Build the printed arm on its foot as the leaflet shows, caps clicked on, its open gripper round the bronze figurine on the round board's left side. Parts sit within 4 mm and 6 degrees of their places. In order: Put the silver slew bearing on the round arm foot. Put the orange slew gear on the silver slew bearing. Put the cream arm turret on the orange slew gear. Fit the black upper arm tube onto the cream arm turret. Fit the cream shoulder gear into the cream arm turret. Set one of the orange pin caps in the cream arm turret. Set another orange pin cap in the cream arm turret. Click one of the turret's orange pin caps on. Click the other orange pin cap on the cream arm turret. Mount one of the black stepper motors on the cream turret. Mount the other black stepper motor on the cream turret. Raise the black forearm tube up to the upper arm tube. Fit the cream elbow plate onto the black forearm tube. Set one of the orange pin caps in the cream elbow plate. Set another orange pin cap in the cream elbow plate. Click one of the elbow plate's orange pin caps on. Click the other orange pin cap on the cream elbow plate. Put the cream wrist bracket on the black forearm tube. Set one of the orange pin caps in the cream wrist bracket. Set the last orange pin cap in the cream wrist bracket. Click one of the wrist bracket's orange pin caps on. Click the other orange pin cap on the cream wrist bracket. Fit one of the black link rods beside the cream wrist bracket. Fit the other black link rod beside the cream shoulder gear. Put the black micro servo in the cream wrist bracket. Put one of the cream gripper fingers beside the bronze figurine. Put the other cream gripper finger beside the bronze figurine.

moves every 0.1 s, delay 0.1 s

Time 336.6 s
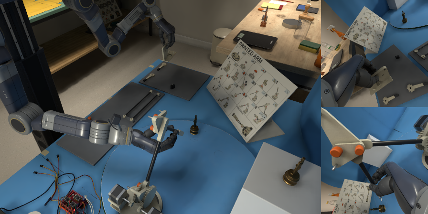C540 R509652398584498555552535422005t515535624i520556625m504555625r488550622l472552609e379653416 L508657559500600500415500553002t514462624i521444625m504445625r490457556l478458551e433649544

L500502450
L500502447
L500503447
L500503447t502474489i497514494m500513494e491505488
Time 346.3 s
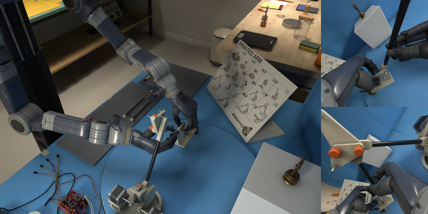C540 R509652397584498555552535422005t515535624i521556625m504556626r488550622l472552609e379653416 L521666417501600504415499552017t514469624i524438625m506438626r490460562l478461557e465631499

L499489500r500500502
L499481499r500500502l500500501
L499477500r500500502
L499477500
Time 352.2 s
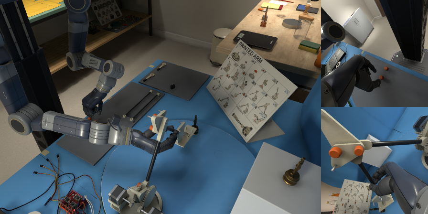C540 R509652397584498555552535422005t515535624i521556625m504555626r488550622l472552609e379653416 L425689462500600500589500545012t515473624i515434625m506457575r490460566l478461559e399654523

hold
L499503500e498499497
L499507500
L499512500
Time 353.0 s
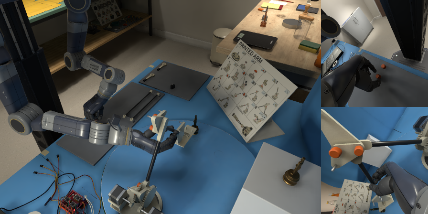C540 R509652397584498555552535422005t515535624i521556625m504555626r488550622l472552609e379653416 L425697461499600500589501545012t515473624i515434625m506457575r490460566l478461559e397654522

L499505500
hold
L500501501
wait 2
Lt500496500i500504500
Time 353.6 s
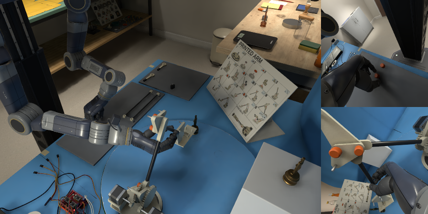C540 R509652397584498555552535422005t515535624i521556625m504555626r488550622l472552609e379653416 L425698461499600500589501545012t515472624i515434626m506457575r490460566l478461559e397653522

hold
Li500505500
Lt500496500i500506500
Lt500497500i501506499
Lt500497500i501507499
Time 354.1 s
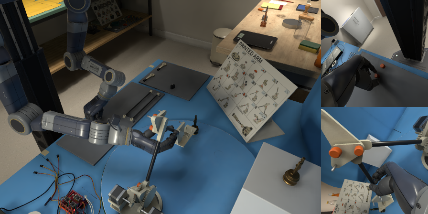C540 R509652397584498555552535422005t515535624i521556625m504555626r488550622l472552609e379653416 L424698461499600500589501545006t515468624i515437626m506457574r490460566l478461559e397653522

Lt500496500i501508499
L501501502501500499500
Lt500496500i501508499
Lt500498499i501507498
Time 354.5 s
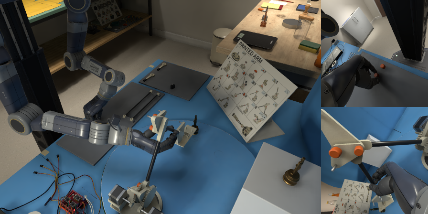C540 R509652397584498555552535422005t515535624i521556625m504555626r488550622l472552609e379653416 L424698461499600500590501545003t515465625i515438627m506457574r490460566l478461559e397654522

Lt501494498i502511496m500500498r500500498l501500499
Lt501490496i503516494m501500497r500500497l501500497
L501501501i502514495
L501498501t501489496m500500497r500500497
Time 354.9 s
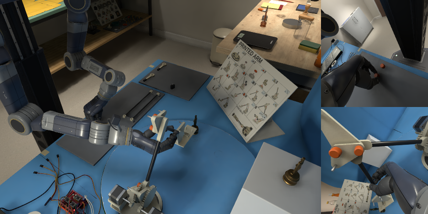C540 R509652397584498555552535422005t515535624i521556625m504555626r488550622l472552609e379653416 L424698461499600500590500545002t515466624i516441626m507457572r490460563l479461557e397654522

L501494501m500500497r500500497l501500498
L500487501m500500497l501500498
L501483499499501498500t501489497i502512497m500500497r500500497l500500498
L505480496498501495500m500500497r500500497l500500498
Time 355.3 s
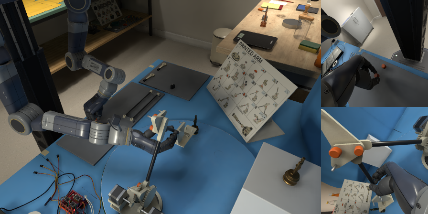C540 R509652397584498555552535422005t515535624i521556625m504555626r488550622l472552609e379653416 L426692460502600499590499544002t515466624i516441626m507456568r490460560l479461555e399654522

L511480493497502492500
L518483490496503489500t501488497m500500497r500499497l500499498
L522487487495503487500
L525489484495503485500
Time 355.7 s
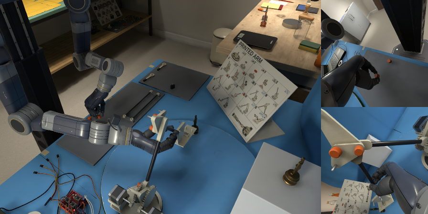C540 R509652397584498555552535422005t515535624i521556625m504555626r488550622l472552609e379653416 L433686456516598494590488541002t515466624i516441626m507456565r490459557l479460552e410655525

L527490483494504483500m500499498r499499499l500499499
L528491484493504483500
L528491484493504483500e527497504
L527491483494504483500m500499499r500498499l500499499e527496503
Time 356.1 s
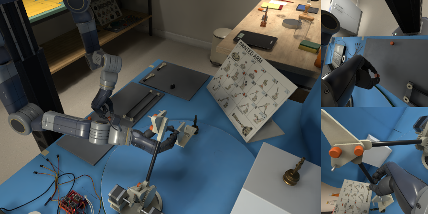C540 R509652397584498555552535422005t515535624i521556625m504555626r488550622l472552609e379653416 L447681448540590483587468538002t515466624i516441626m507455564r490459557l478459552e424655527

L528491484494504483500e521497501
L527491484493504483500e517497500
L528491483493504483500e515497500
L528492483494504483500e513497499
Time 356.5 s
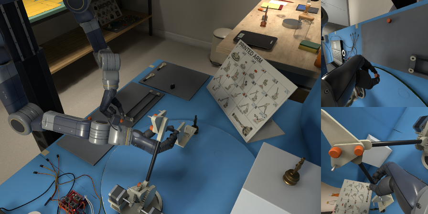C540 R509652397584498555552535422005t515535624i521556625m504555626r488550622l472552609e379653416 L460677439560575472579450537003t515466624i516441626m507454563r490457556l478458551e432653527

L528492484494504482500e511497500
L528492484493504482500
L528491484493504483500
L528491483494504483500
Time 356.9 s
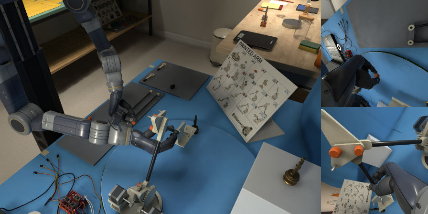C540 R509652397584498555552535422005t515535624i521556625m504555626r488550622l472552609e379653416 L476672430577551461564433538003t515466624i516441626m507454563r490457556l478458551e437652527

L529492483494504483500
L529492484493504483500
L529492484493504483500
L529492483494504483500
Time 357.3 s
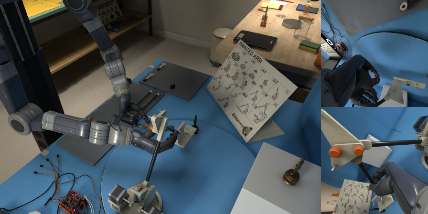C540 R509652397584498555552535422005t515535624i521556625m504555626r488550622l472552609e379653416 L489668422584525452547422542003t515466624i516441626m507454563r490457556l478458551e441651527

L528493483494504484500
L528494484494503485500
L525495486496503488500
L521496489497502492500
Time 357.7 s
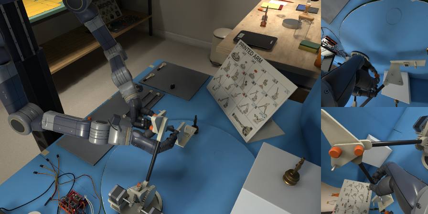C540 R509652397584498555552535422005t515535624i521556625m504555626r488550622l472552609e379653416 L500665415585506448534418545003t515466624i516441626m507454563r490457556l478458551e447648525

L515497492498501495500
L509499495
L504499497t502488496
hold
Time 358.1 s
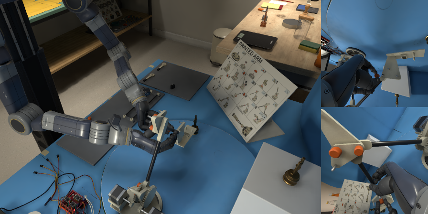C540 R509652397584498555552535422005t515535624i521556625m504555626r488550622l472552609e379653416 L505664412585502447531417547003t515466624i516441626m507454563r490457556l478458551e450647523

hold
hold
L505504504500500501500
L509507507501500503500
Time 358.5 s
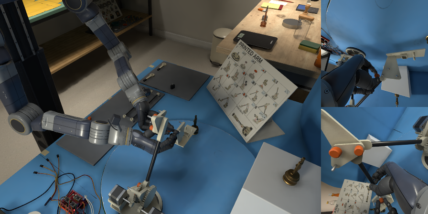C540 R509652397584498555552535422005t515535624i521556625m504555626r488550622l472552609e379653416 L506665413585502447531417546003t516465624i516441626m507454563r490457556l478458551e451646523

L508504505
L504501501
L502500499
L502499498
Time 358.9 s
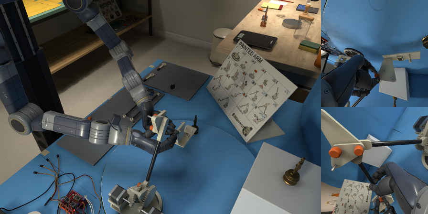C540 R509652397584498555552535422005t515535624i521556625m504556626r488550622l472552609e379653416 L509666414585505447533417546003t516465624i516441626m507454563r490457556l478458551e453645524

L503499497
L504499497
L503499498
hold
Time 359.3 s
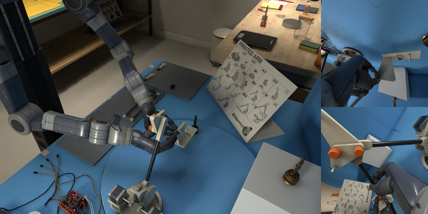C540 R509652397584498555552535422005t515535624i521556625m504556626r488550622l472552609e379653416 L511666412585505447533418546003t516466624i516441626m507454563r490457556l478458551e454644523

hold
hold
Lt501494498i501506498
Lt499500500i500501500
Lt500501500i500498500
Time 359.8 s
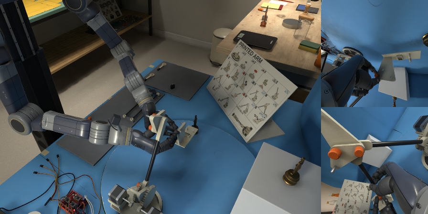C540 R509652397584498555552535422005t515535624i521556625m504556626r488550622l472552609e379653416 L511666412585505447533418546004t516467624i516440626m507454563r490457556l478458551e454644523

Lt500502500i500497500
Lt500503500i499496500
Lt500505500i499494500m500500502r500501502l500501501
Lt499503500i499496499m500502507r500503503l501503503
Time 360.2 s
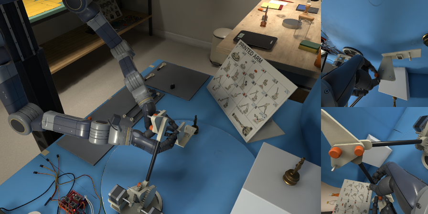C540 R509652397584498555552535422005t515535624i521556625m504556626r488550622l472552609e379653416 L511666412585504447533418546009t516470624i515436626m507455563r490457556l478458551e455644523

Li500498499m500501504r500501505l500501504
Li500500499m500501507r500501503l500501503
Lm500500505r500500502l501501506
L497499501r500499504
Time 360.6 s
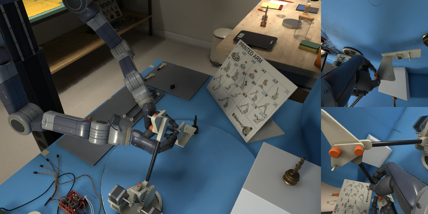C540 R509652397584498555552535422005t515535624i521556625m504556626r488550622l472552609e379653416 L511666412585504447533418546011t515471624i515434625m507456572r490459561l479461557e455644523

L495499503r500500504
L490500506m499500502
L483500510r500500502
L480498512r500501501
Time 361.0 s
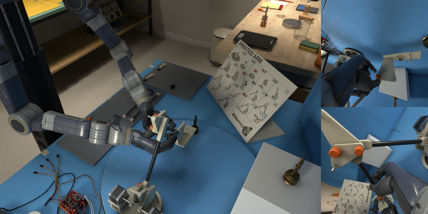C540 R509652397584498555552535422005t515535624i521556625m504556626r488550622l472552609e379653416 L505666415584505447533418546011t515471624i515434625m506456574r490459565l479461559e451646525

L481498512i500501500r500501501
L487498508r500501501
L494499503
hold
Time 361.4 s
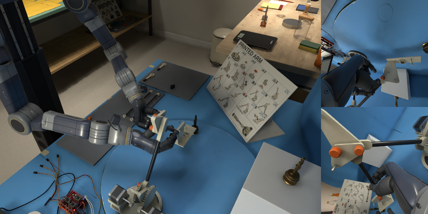C540 R509652397584498555552535422005t515535624i521556625m504556626r488550622l472552609e379653416 L501665418584504447533417546011t515471624i515435625m506456574r490460566l479461559e445649528

hold
hold
L495500503501499501500t500501500i500499500
L490501506502499504500
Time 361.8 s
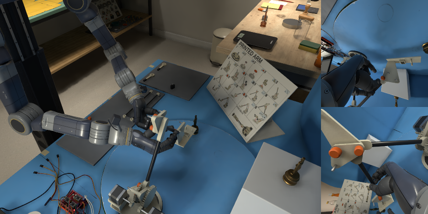C540 R509652397584498555552535422005t515535624i521556625m504555626r488550622l472552609e379653416 L500666419585506447534418545011t515472624i516435625m506456574r490460566l479461559e444649528

L483501509503500507500
L477502512505499510500t500501500
L472504516507498513500
L468504518507499514500
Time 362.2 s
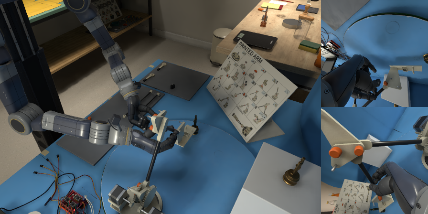C540 R509652397584498555552535422005t515535624i521556625m504555626r488550622l472552609e379653416 L491668424584522450545420540012t515473624i516434625m506456574r490460566l479461559e441650529

L465504519508499515500
L465505520509498516500
L466505520508498516500
L466505519508498516500
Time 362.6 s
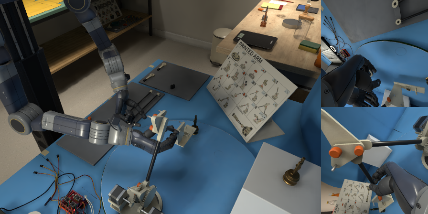C540 R509652397584498555552535422005t515535624i521556625m504555626r488550622l472552609e379653416 L476671433576546455562428532013t515473624i516434625m506456574r490460566l479461559e436652530

L466505519509498517500
L466505519509498516500
L466506519508498516500
L466506519508498516500
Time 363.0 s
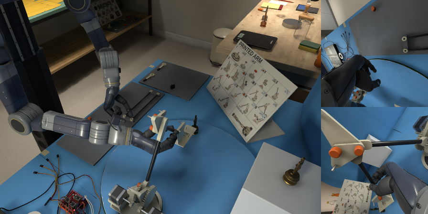C540 R509652397584498555552535422005t515535624i521556625m504555626r488550622l472552609e379653416 L461674441563569464577442525013t515473624i516434625m506456574r490460566l479461559e431653529

L467506520509498516500
L467506520509498516500
L467506519508498517500
L467506519508498517500
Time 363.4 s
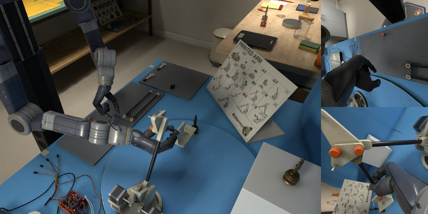C540 R509652397584498555552535422005t515535624i521556625m504555626r488550622l472552609e379653416 L445677450545586475589460521013t515473624i516434625m506456574r490460566l479461559e424655528

L467507519509498516500
L467507519509498515500
L467507519508498516500
L468507519508498516500
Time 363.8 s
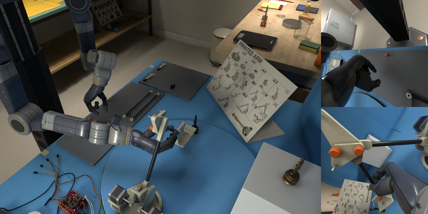C540 R509652397584498555552535422005t515535624i521556625m504555626r488550622l472552609e379653416 L430681459523597488596480520013t515473624i516434625m506456574r490460566l479461559e408655524

L470509517508499514500
L473511516507499513500e482496502
L479512513505499510500e490498507
L486512509504499507500
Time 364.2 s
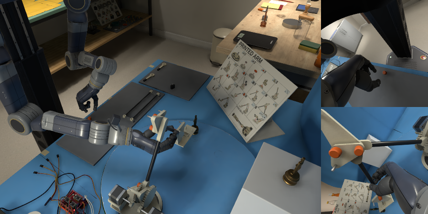C540 R509652397584498555552535422005t515535624i521556625m504555626r488550622l472552609e379653416 L417686466502600498598498521013t515473624i516434625m506456574r490460566l479461559e396653523

L492510505
L496508502501500501500
hold
hold
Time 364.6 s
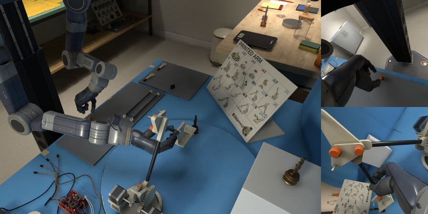C540 R509652397584498555552535422005t515535624i521556625m504555626r488550622l472552609e379653416 L416689467500600500598500521013t515473624i516434625m506456574r490460566l479461559e394653523

hold
L499503500
L499508500
L500513500500500501500
L500516500
